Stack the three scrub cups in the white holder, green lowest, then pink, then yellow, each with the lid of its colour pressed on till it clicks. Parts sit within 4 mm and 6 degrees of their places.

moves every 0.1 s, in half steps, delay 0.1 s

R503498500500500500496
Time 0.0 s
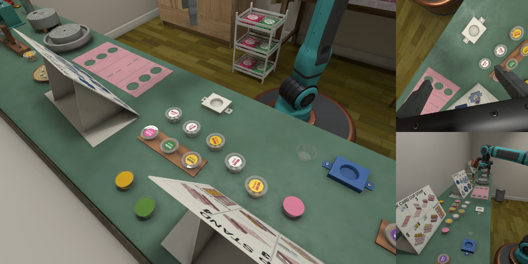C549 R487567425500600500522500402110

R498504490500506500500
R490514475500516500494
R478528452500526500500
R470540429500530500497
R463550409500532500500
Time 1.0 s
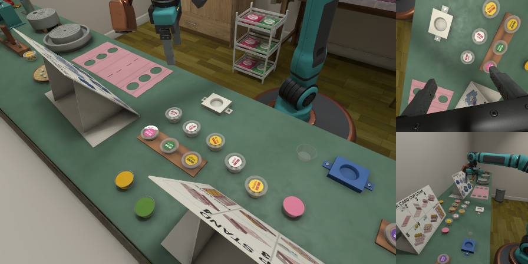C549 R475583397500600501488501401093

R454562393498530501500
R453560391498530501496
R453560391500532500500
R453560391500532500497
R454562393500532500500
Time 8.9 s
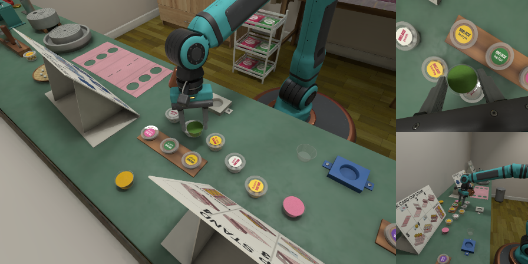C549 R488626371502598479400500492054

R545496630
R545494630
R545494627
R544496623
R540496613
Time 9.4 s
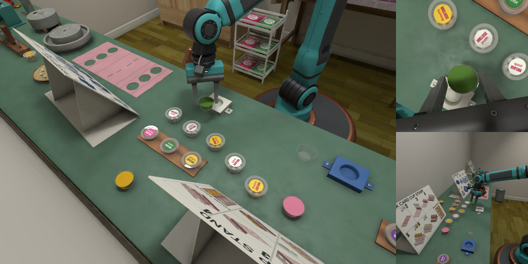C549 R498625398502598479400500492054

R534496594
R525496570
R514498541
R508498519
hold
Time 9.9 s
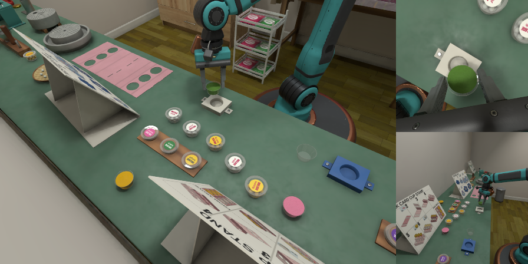C549 R504625415502598479400500492054

hold
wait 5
R505508494
R510518486
R513528481
R513532481
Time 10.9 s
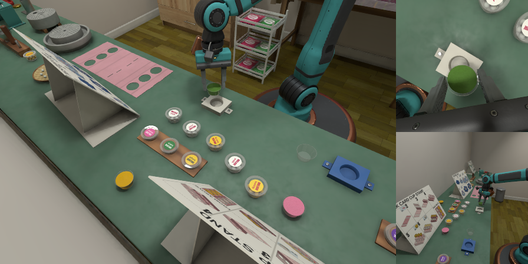C549 R504627414502598480400500492054

R510530486
R506528491
R505524497
R503524498
R503522500
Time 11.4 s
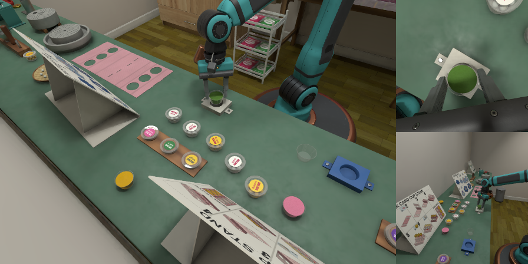C549 R506633411502598480400500492054

R501518502
R501514502
R501510502500500500526
hold
hold
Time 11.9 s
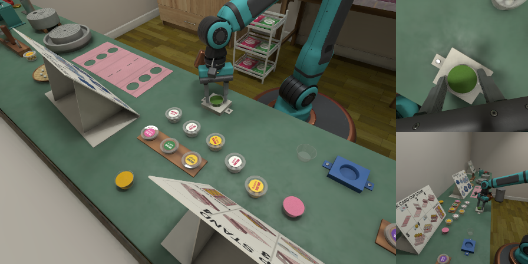C549 R506638411502598479400500492057

hold
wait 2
R502482499
R498464497501500502500
R482452478504500502500
R463454455508500501500
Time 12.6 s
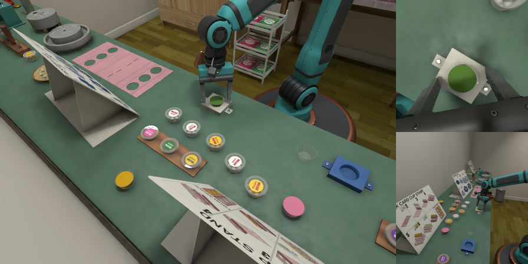C549 R506636411502598480400500492080

R443470430510500500500
R433486415510500500500
R427496410508500501500
R426500408508500501500
R425502406508500501500
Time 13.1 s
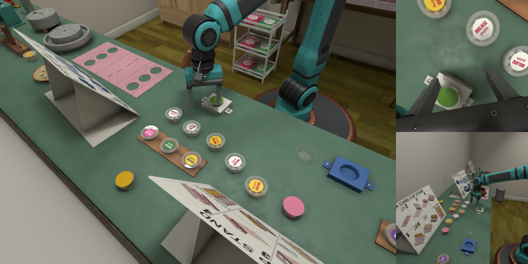C549 R494630397501599486400500492080

R425502406507500500500
R425502406508500501500
R426502408508500501500
R430502414508500501500
R438500422508500501500
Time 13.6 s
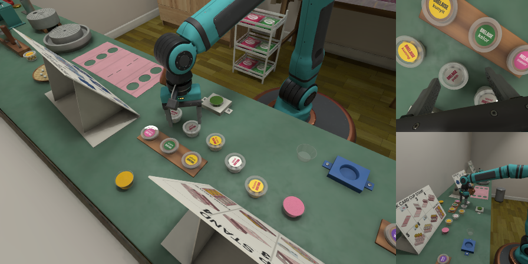C549 R478631376501600494400500492080

R449500438508500501500
R462500453508500501500
R477498474
R490498490
hold
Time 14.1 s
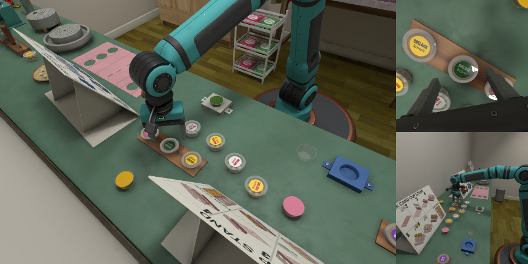C549 R467632363500600500400500492080

hold
hold
R501510502
R501522502
R501532502
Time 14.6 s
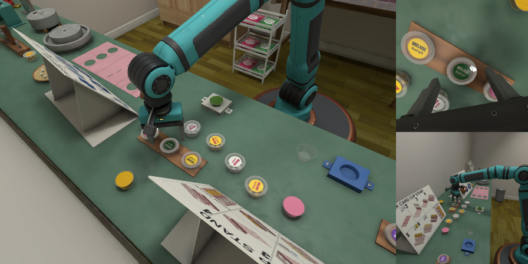C549 R467632363500600500400500492080

R501534502
R502530503
R502524503
hold
R501504502
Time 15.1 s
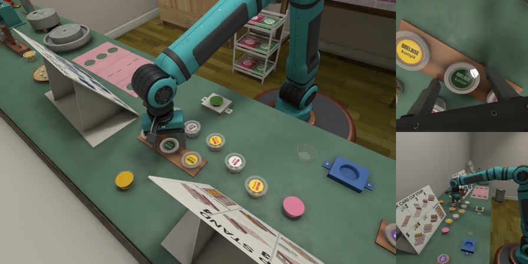C549 R467639363500600500400500492080

hold
R501498502500500500469
hold
hold
hold
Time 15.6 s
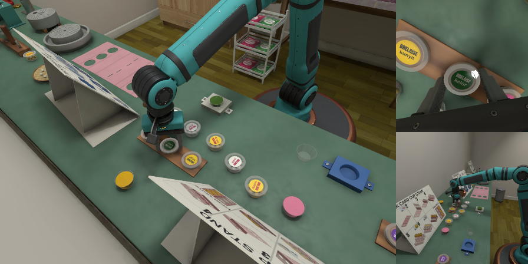C549 R467640363500600500400500492059

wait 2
R503478505
R508458511
R528446537
R548450564
R567460589
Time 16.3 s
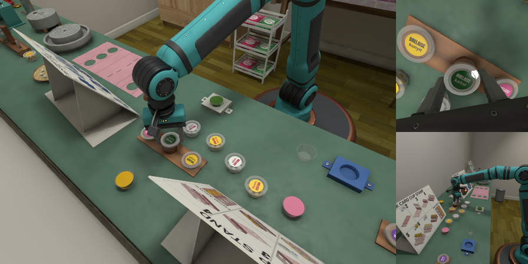C549 R469634366500600500400500492059

R577470603
R581478609
R582480611
R582480611
R583480608
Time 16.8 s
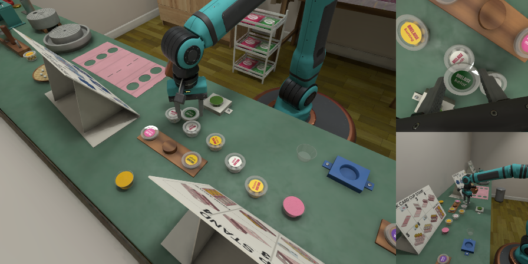C549 R485628388500600500400500492059

R578482604
R573484598
R561486580
R547488560
R528492537
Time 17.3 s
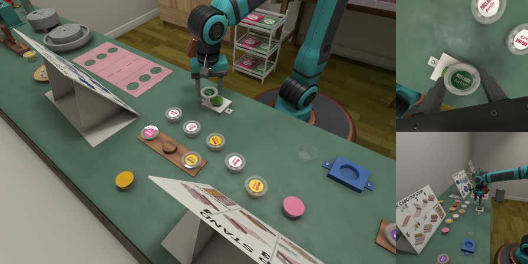C549 R500625408500600500400500492059

hold
hold
hold
R507508500
R513518501
R518530502
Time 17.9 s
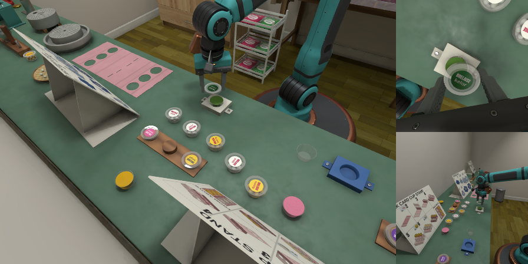C549 R503625411500600500400500492059

R518536502
R513534501
R508528501
R504522502
R503518500
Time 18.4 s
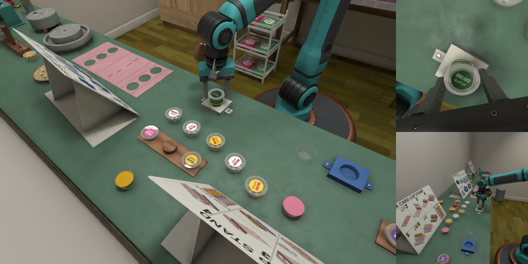C549 R506632411500600500400500492059

R501516502
R501514502
R501514502
R501514502
R503512500
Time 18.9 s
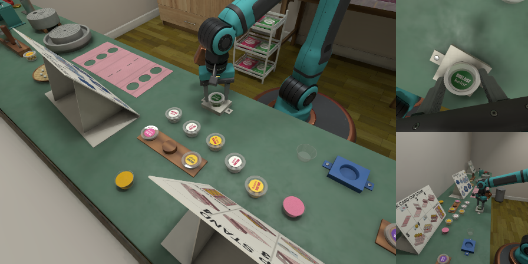C549 R506636412500600500400500492059

R503510500
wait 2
R501500502
R501494502
R501488502
R501482502
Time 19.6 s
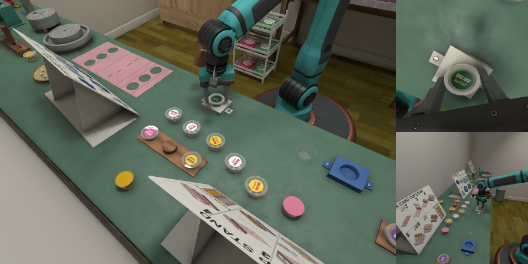C549 R506637412500600500400500492059

hold
hold
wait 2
R503502500
R503506500
R503510500
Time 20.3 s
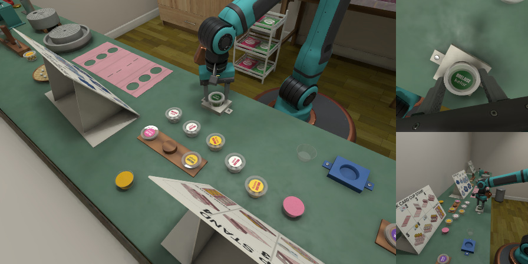C549 R506636412500600500400500492059

R500508500500500500522
R500504500
hold
hold
hold
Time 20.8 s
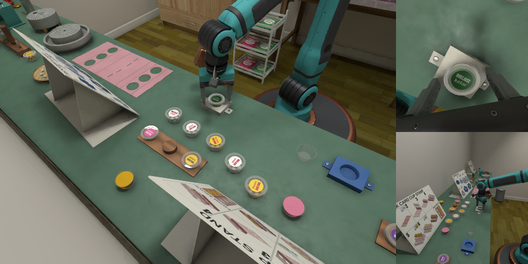C549 R506637411500600500400500492081

hold
R503478500
R507460493
R518450463
R531456429
R544472399
R552486383
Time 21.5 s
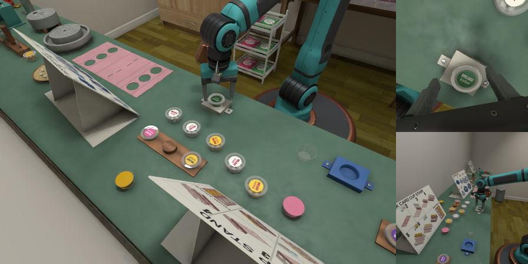C549 R508631406500600500400500492081

R555496376
R555500373
R555502373
R555500373
R557502375
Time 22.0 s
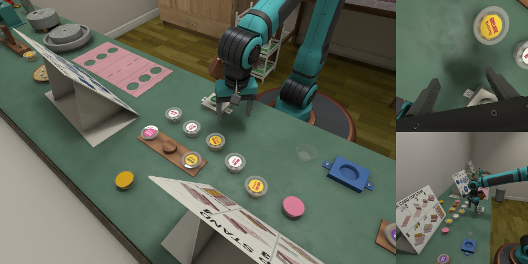C549 R519629380500600501400500492081

R557502375
R557502375
R555500373
R555502373
R555502373
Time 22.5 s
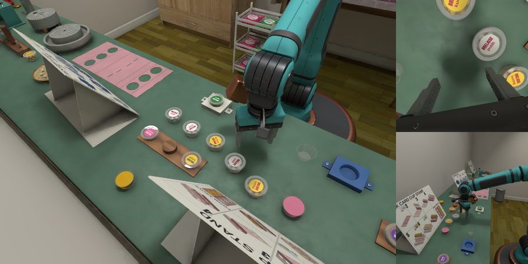C549 R531630353500600501400500492081

R555502373
R555500376
R553502380
R550502390
R541502408
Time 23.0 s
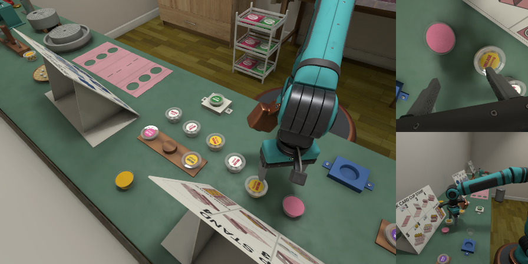C549 R542630326500600501400500492081

R531500432
R519498460
hold
hold
hold
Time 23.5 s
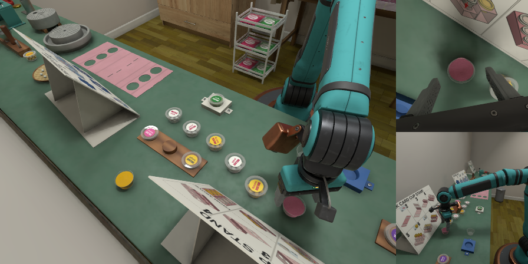C549 R548631312500600501400500492081

hold
R504510502
R502522503
R502532503
R502534503
R502530503
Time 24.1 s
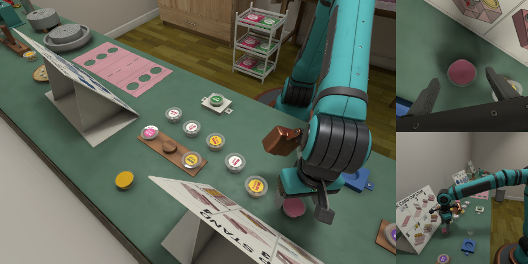C549 R548634312500600501400500492081

R502524503
hold
R501504502
hold
R501498502500500500470
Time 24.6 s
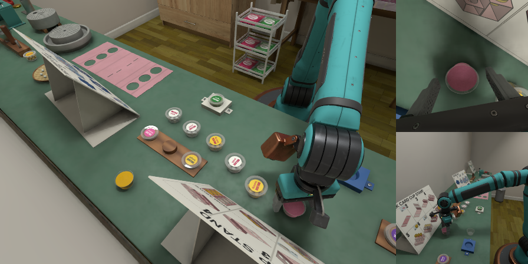C549 R548639312500600500400500492081

hold
hold
hold
hold
hold
R501476502498500501495
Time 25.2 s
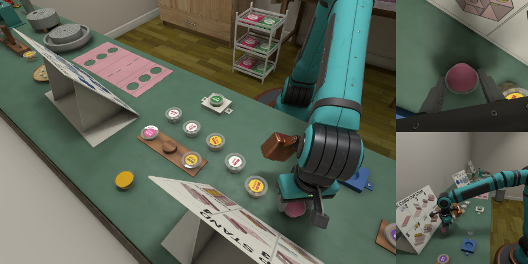C549 R548639312500600501400500492055

R499454508
R490430531
R478424559
R465438593
R455458614
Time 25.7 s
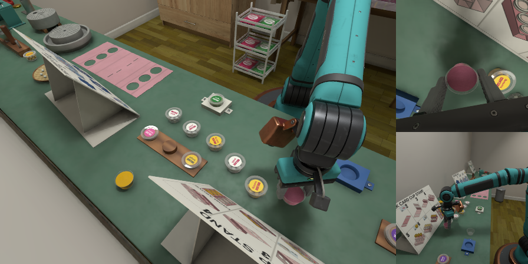C549 R546629318500600500400500492055

R451474625
R449482629
R448486632
R448486632
R448486632
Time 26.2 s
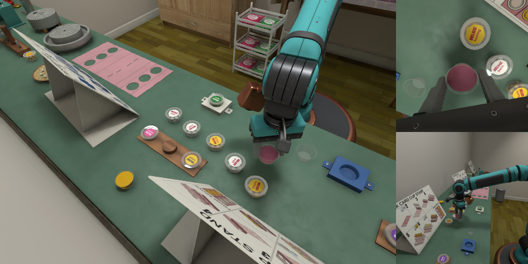C549 R535624345500600499400500492055

R448486632
R448488632
R448486632
R448486632
R448486632
